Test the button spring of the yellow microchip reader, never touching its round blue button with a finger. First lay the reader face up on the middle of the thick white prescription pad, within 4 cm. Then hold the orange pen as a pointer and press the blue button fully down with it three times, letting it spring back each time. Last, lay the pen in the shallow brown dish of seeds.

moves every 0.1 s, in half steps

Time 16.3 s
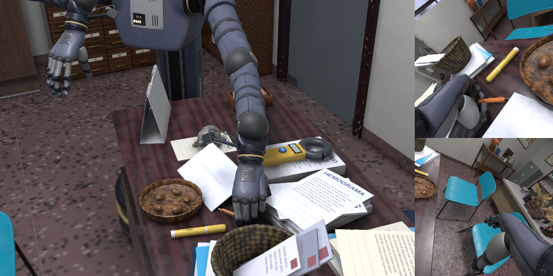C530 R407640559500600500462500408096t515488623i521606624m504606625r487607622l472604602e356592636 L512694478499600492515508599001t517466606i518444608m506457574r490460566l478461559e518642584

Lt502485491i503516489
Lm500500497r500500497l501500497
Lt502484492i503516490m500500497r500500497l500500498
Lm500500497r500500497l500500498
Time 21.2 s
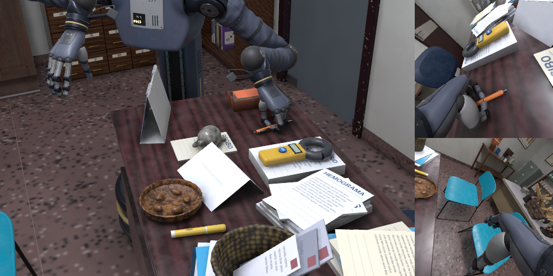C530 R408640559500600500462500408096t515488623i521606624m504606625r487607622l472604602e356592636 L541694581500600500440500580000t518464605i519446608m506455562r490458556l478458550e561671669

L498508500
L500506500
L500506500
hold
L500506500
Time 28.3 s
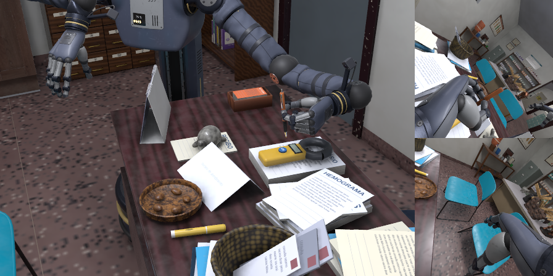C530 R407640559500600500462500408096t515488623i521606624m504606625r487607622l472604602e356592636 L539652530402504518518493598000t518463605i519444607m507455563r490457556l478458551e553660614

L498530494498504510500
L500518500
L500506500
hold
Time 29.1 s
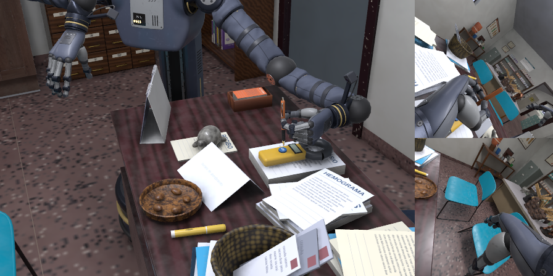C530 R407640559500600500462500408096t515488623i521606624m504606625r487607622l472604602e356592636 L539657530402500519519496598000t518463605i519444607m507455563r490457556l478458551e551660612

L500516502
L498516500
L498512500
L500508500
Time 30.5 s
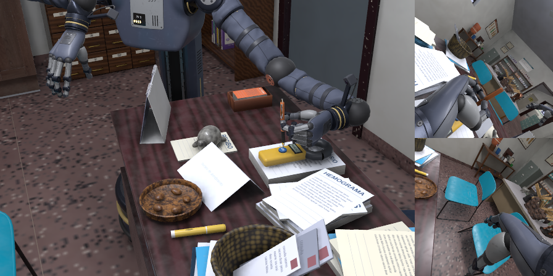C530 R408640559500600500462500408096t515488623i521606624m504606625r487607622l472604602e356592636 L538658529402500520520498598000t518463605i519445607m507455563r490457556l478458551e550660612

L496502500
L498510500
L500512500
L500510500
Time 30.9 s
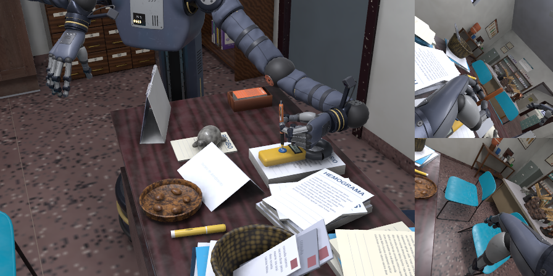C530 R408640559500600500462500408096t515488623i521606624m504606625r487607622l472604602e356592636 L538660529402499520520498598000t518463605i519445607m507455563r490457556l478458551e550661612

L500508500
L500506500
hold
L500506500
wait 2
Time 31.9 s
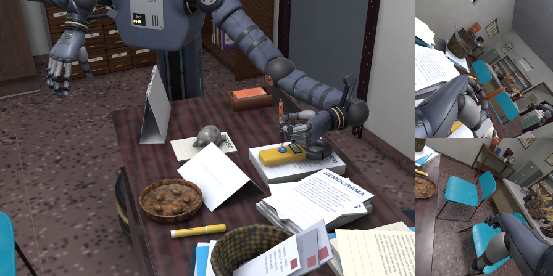C530 R408640559500600500462500408096t515488623i521606624m504606625r487607622l472604602e356592636 L537658529402500520520498598000t518463605i519445607m507455563r490457556l478458551e550661612

L500502500
L500510500
L500512500
L500508500t500488495i504516486
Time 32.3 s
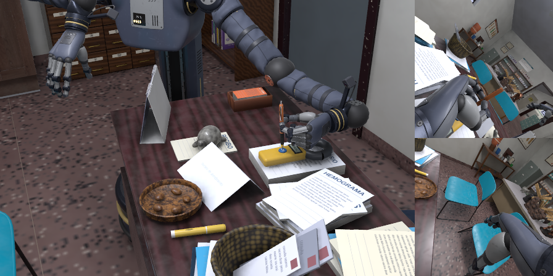C530 R407640559500600500462500408096t515488623i521606624m504606625r487607622l472604602e356592636 L538660529402499520520498598000t518463605i519445607m507455563r490457556l478458551e550661612

L500508500
hold
L500506500
hold
hold
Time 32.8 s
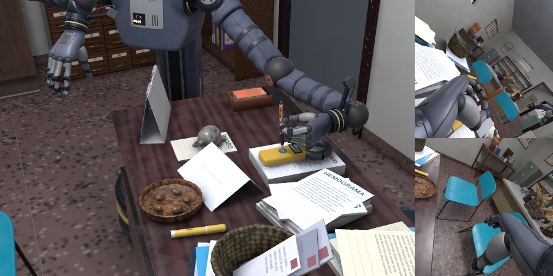C530 R407640559500600500462500408096t515488623i521606624m504606625r487607622l472604602e356592636 L538660529402499520520498598000t518463605i519445607m507455563r490457556l478458551e549661611

L500486500
L498464500500500498500
L490446494498500488500
L476444489497498476500
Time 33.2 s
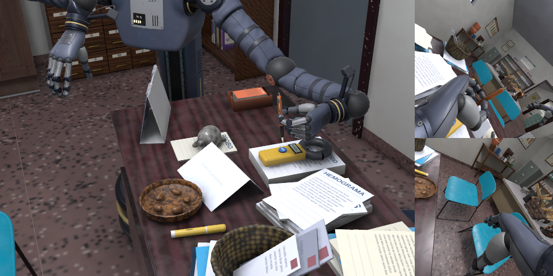C530 R408640559500600500462500408096t515488623i521606624m504606625r487607622l472604602e356592636 L536652528402506519519498598000t518463606i519445607m507455563r490457556l478458551e550660612

L457460477497496468500
L441482469497496464500
L435492466497496462500
L433494466497496462500e502486488
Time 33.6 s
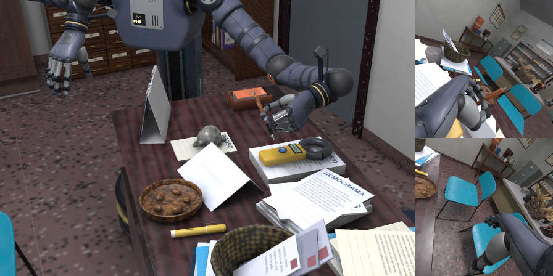C530 R407640559500600500462500408096t515488623i521606624m504606625r487607622l472604602e356592636 L524649522407533517516495599000t518463606i519445607m507455563r490457556l478458551e551658611

L433494466495496462500e500482484
L433494466495494462500
L433492466497494464500
L433494466497496464500
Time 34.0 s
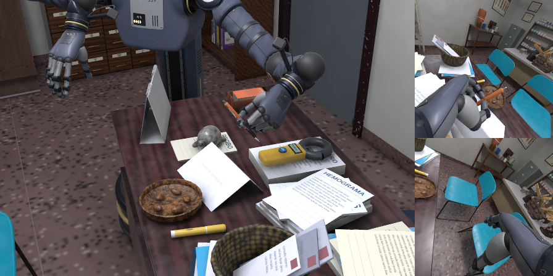C530 R408640559500600500462500408096t515488623i521606624m504606625r487607622l472604602e356592636 L509649514419558513511493599000t518463606i519445607m507455563r490457556l478458551e550654606

L431494466497496462500
L431496466495496462500
L431496466495496462500
L431498468497496462500
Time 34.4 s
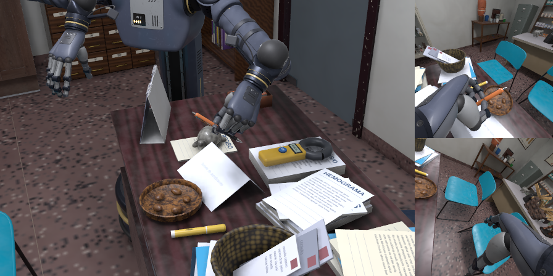C530 R408640559500600500462500408096t515488623i521606624m504606625r487607622l472604602e356592636 L495649506439579509507493600000t518463606i519445607m507455563r490457556l478458551e543648597

L433502468497496462500
L435508468495496462500
L437516472495496462500
L441526473495494462500
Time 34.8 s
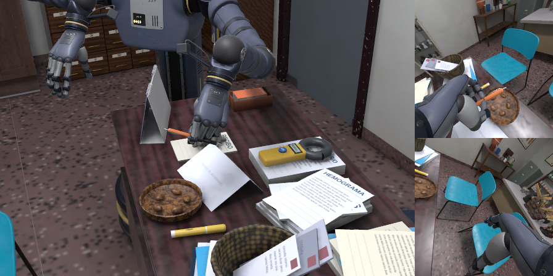C530 R407640559500600500462500408096t515488623i521606624m504606625r487607622l472604602e356592636 L483653499463593506502495600000t518463606i519445607m507455563r490457556l478458551e531642588

L445538475495496462500
L449550477495496462500
L456566481495496462500
L464580485497496464500
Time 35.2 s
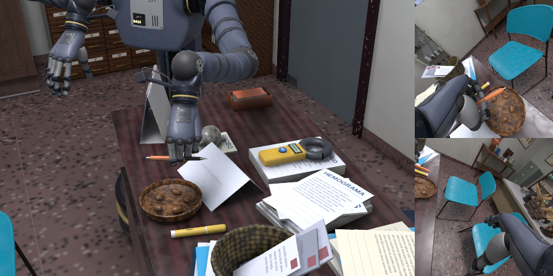C530 R407640559500600500462500408096t515488623i521606624m504606625r487607622l472604602e356592636 L473665494491600502498498600000t518463606i519445607m507455563r490457556l478458551e518641584

L476588491497496468500
L486586496497498474500
L494570500498498482500
L496548500498498488500
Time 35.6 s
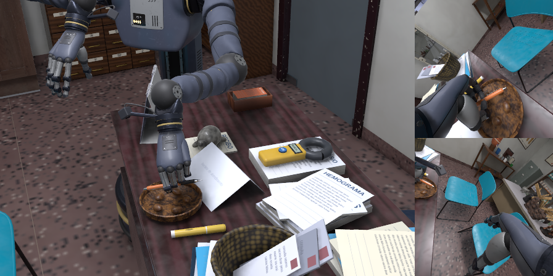C530 R407640559500600500462500408096t515488623i521606624m504606625r487607622l472604602e356592636 L471682493508600501496499600000t518463606i519445607m507455563r490457556l478458551e511645584

L500526502
hold
hold
L500498500
L500500500
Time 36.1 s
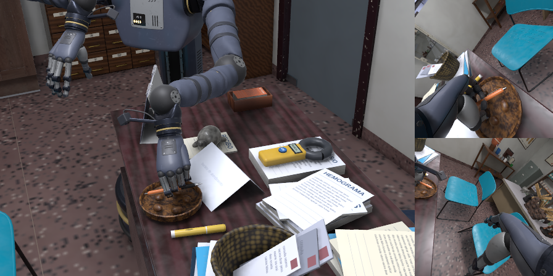C530 R407640559500600500462500408096t515488623i521606624m504606625r487607622l472604602e356592636 L471684494510600501496500600000t518463606i519445607m507455563r490457556l478458551e510646585

L498510500
L500520498
L500526498
L500528500498500500500
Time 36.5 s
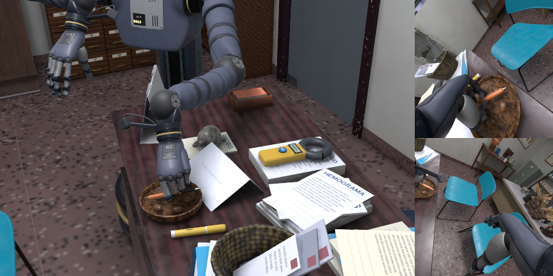C530 R407640559500600500462500408096t515488623i521606624m504606625r487607622l472604602e356592636 L471688493510600501496500600000t518463606i519445607m507455563r490457556l478458551e509648585

L500522500
L502512500
L500504500
hold
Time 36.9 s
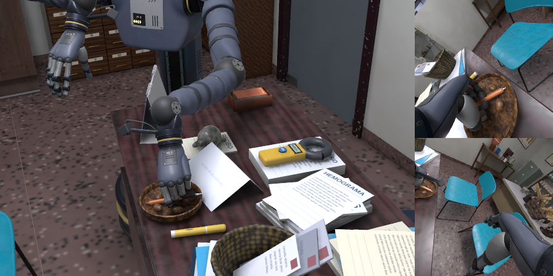C530 R407640559500600500462500408096t515488623i521606624m504606625r487607622l472604602e356592636 L471691493509600500496501600000t518463606i519445607m507455563r490457556l478458551e509649586

hold
hold
Lt500494498i502509493
Lt499500500i500501500
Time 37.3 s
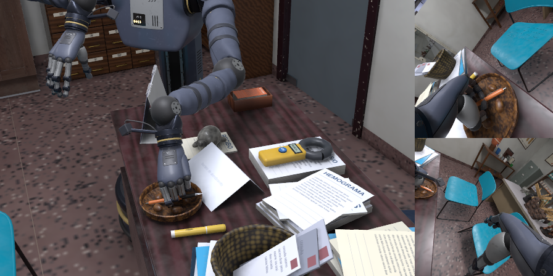C530 R407640559500600500462500408096t515488623i521606624m504606625r487607622l472604602e356592636 L471691493509600500496501600000t518464606i519445607m507455563r490457556l478458551e509649586

Lt500501500i500499500
Lt500502500i500497500
Lt501504501i500496499
hold
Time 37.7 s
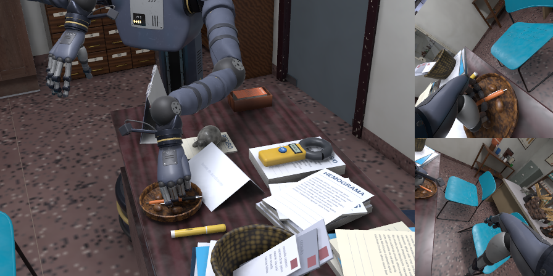C530 R407640559500600500462500408096t515488623i521606624m504606625r487607622l472604602e356592636 L471691493509600500496501600004t518467607i519441607m507455563r490457556l478458551e509649586

Lt500501499i499497500m500501503r500501502l500501502
Lt499500499m500501506r500502503l500502503
Lm500500506r500503504l501502505
Li500499501m500500506r500501506l500501503
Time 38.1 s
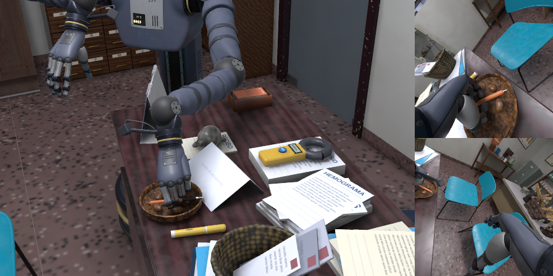C530 R407640559500600500462500408096t515488623i521606624m504606625r487607622l472604602e356592636 L471691493509600500496501600005t517468606i518439607m507456569r490460560l478460555e509649586

Lm500501505l500500503
Lr500500504
Ll501500502
Lm500500501r500500502
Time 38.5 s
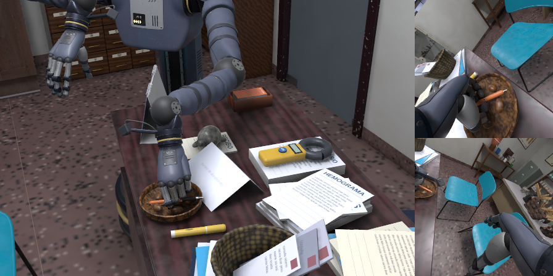C530 R407640559500600500462500408096t515488623i521606624m504606625r487607622l472604602e356592636 L471691493509600500496501600005t517468606i518438608m507457573r490460565l478460558e509649586

L500494500t500509501i499492500
L500482500t497517502i498484500l500500501
L500466500t497517508i498482507
L500450502t497513507l500501501
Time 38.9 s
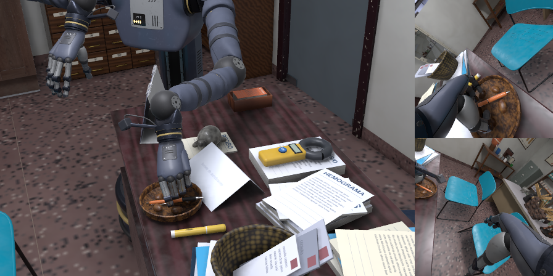C530 R407640559500600500462500408096t515488623i521606624m504606625r487607622l472604602e356592636 L471686493509600500496501600031t515485612i516420613m507457574r490459566l478460559e510648585

L500434508t499507505i499493506e514472490
L502424518502500498500t500504502e520472494
L507422532
L509430548t501501501
